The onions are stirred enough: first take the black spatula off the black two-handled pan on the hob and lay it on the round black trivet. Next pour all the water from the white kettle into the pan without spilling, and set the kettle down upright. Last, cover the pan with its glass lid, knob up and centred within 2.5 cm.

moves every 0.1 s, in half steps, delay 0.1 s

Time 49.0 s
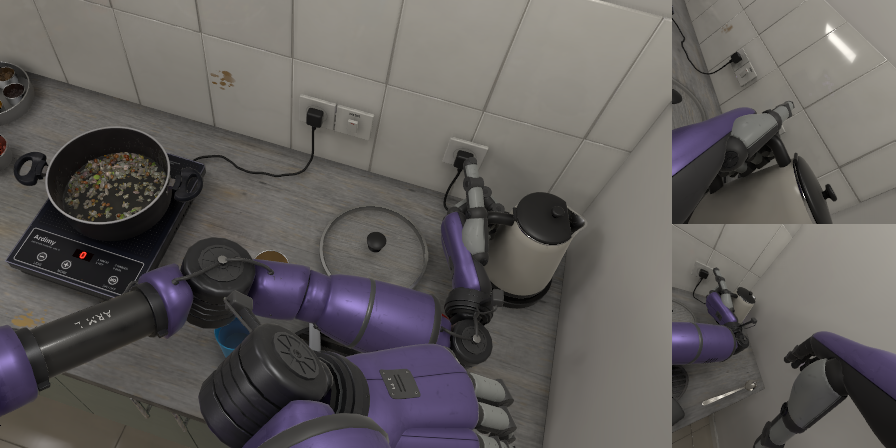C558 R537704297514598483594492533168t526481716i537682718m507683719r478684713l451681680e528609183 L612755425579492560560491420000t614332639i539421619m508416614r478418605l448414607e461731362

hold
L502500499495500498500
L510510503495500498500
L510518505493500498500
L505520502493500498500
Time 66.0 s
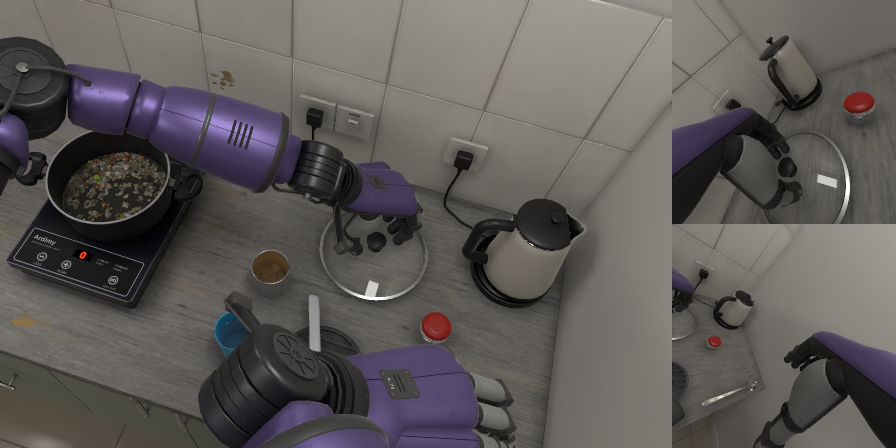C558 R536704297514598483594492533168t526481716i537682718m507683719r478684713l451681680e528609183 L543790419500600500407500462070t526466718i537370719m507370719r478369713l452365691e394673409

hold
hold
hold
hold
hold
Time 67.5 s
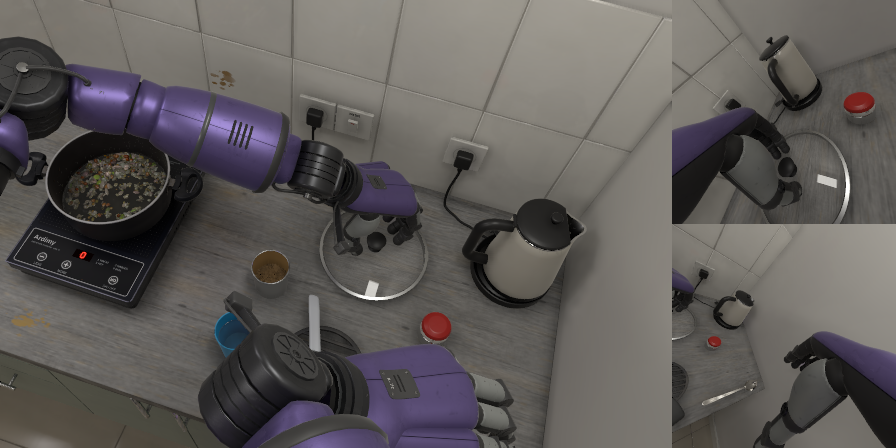C558 R536704297514598483594492533168t526481716i537682718m507683719r478684713l451681680e528609183 L543790419500600500407500462070t526466718i537370719m507370719r478369713l452365691e394673409

hold
hold
hold
hold
hold
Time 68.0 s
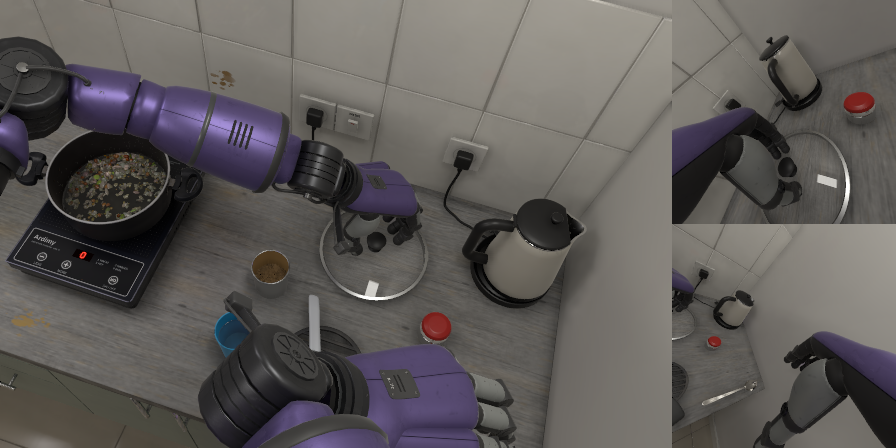C558 R536704297514598483594492533168t526481716i537682718m507683719r478684713l451681680e528609183 L543790419500600500407500462070t526466718i537370719m507370719r478369713l452365691e394673409

hold
hold
hold
hold
hold
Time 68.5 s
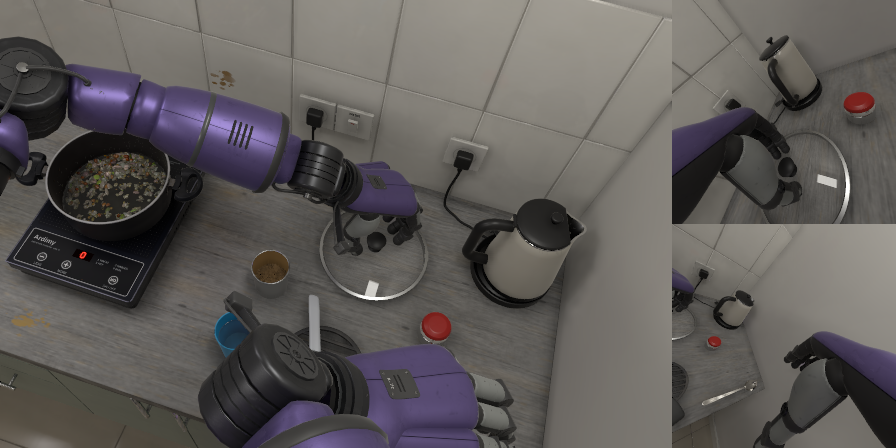C558 R536704297514598483594492533168t526481716i537682718m507683719r478684713l451681680e528609183 L543790419500600500407500462070t526466718i537370719m507370719r478369713l452365691e394673409

hold
hold
hold
hold
hold
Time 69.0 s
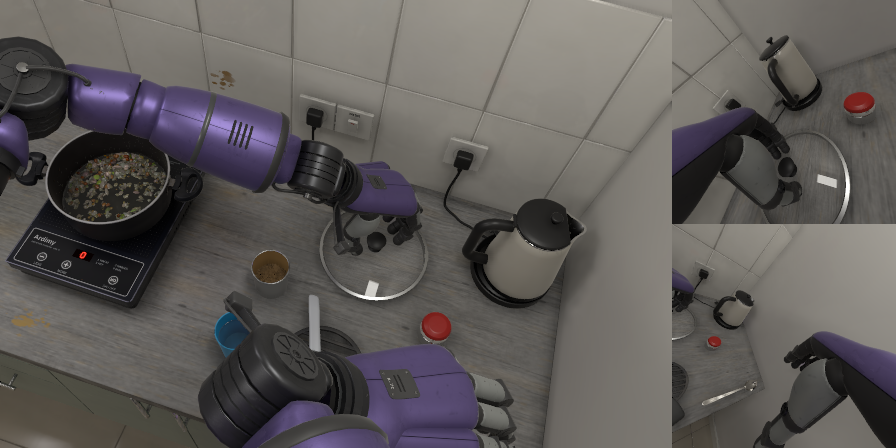C558 R536704297514598483594492533168t526481716i537682718m507683719r478684713l451681680e528609183 L543790419500600500407500462070t526466718i537370719m507370719r478369713l452365691e394673409

hold
hold
hold
Lt500495500i500505500m500505500r500505500l500505500
hold
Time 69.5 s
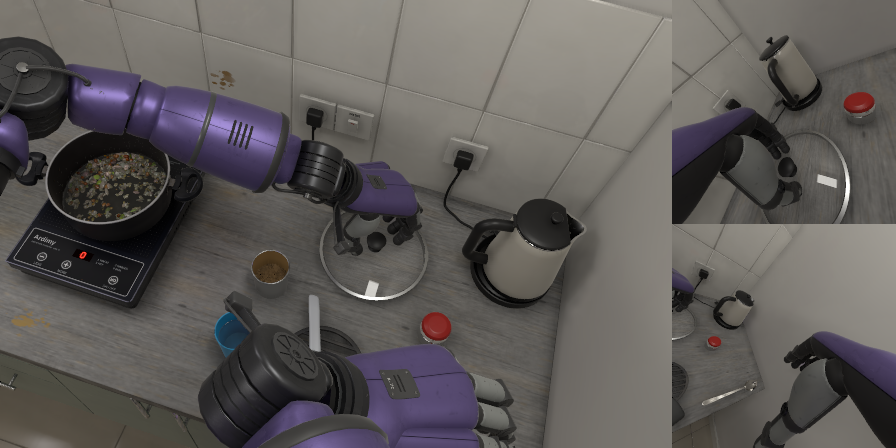C558 R536704297514598483594492533168t526481716i537682718m507683719r478684713l451681680e528609183 L543790419500600500407500462070t526466718i537370719m507370719r478369713l452366691e394673409

Lt500495500i500505500m500505500r500505500l500505500
Lt500496500i500505500m500505500r500505500l500505500
Lt500496500i500505500m500505500r500505500l500505500
Lt500496500i500505500m500505500r500505500l500505500
Lt500496500i500505500m500505500r500505500l500505500
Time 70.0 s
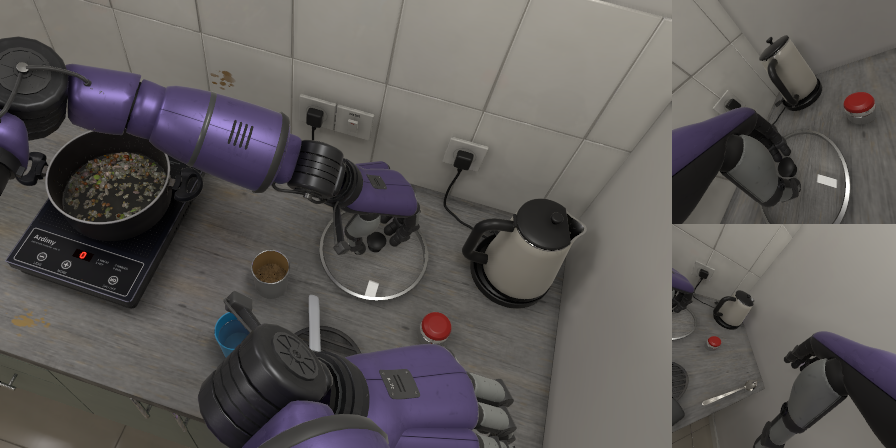C558 R536704297514598483594492533168t526481716i537682718m507683719r478684713l451681680e528609183 L543790419500600500407500462054t527459718i537379719m507379719r478379713l452375691e394673409

Lt500496500i500505500m500505500r500505500l500505500
Lt500495500i500505500m500505500r500505500l500505500
Lt499495500i500505500m500505500r500505500l500505500
Lt499495500i500505500m500505500r500505500l501505500
Lt499500500i500505500m500505500r500505500l501505500
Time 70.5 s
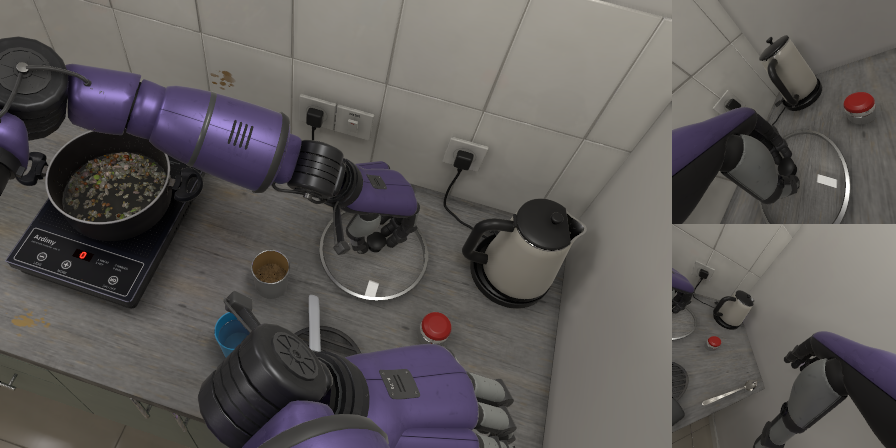C558 R536704297514598483594492533168t526481716i537682718m507683719r478684713l451681680e528609183 L543790419500600500407500462039t526453718i537387720m507387719r478387713l451383691e394673409

Lt500501500i500505500m500505500r500505500l500505500
Li500505500m500505500r500505500l500505500
Li500501500m500505500r500505500l500505500
Lm500505500r500505500l500505500
Lm500505500r500505500l500505500
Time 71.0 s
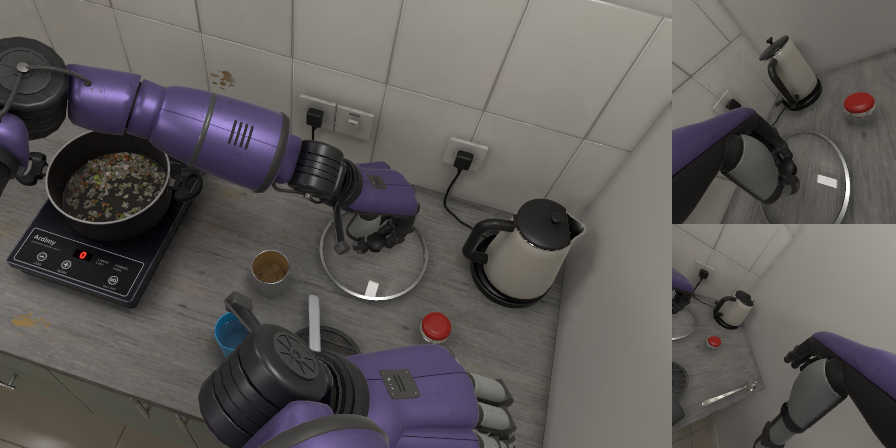C558 R537704297514598483594492533168t526481716i537682718m507683719r478684713l451681680e528609183 L544790419500600500407500462034t526454718i537392720m507395719r478395713l452391691e394673409

Lt500496499i500502499m500500499r500504500l500504500
Lt501485497i500508498m500502498
Lt502475494i499513496m500505497
Lt502475493i499513496m500507497
L497496499t502477494i499514496r500501500l500501500
